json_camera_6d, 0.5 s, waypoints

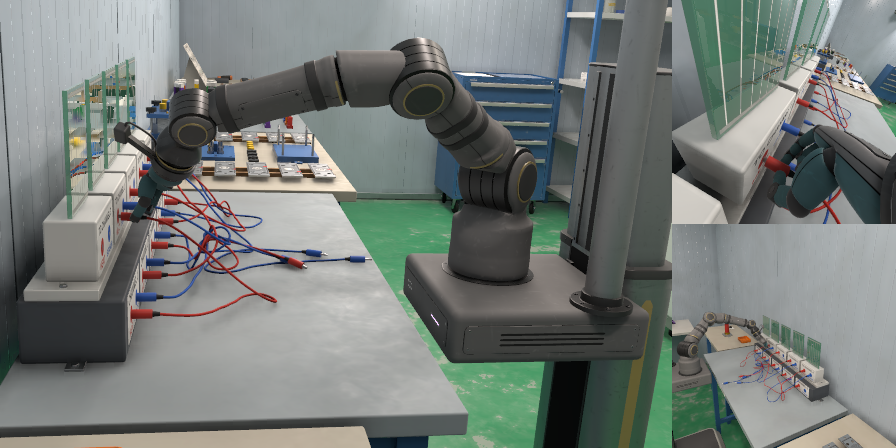R -309 -2 1156, -48 87 8, -11 -14 98, 1, tips 14 28 90, 16 47 91, 6 38 53. Base. Camera 439, 5 -96 -26
{"arm": {"position": [-0.309, -0.002, 1.156], "rotation": [-0.871, -0.463, -0.161, -0.106, -0.143, 0.984], "gripper": 0.001, "thumb": [0.014, 0.028, 0.090], "index": [0.016, 0.047, 0.091], "middle": [0.006, 0.038, 0.053]}, "base": [0.000, 0.000, 0.000]}

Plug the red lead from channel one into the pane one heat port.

{"arm": {"position": [-0.316, -0.003, 1.156], "rotation": [-0.860, -0.467, -0.204, -0.098, -0.241, 0.966], "gripper": 0.000, "thumb": [0.018, 0.046, 0.080], "index": [0.020, 0.030, 0.079], "middle": [0.006, 0.038, 0.052]}, "base": [0.000, 0.000, 0.000]}
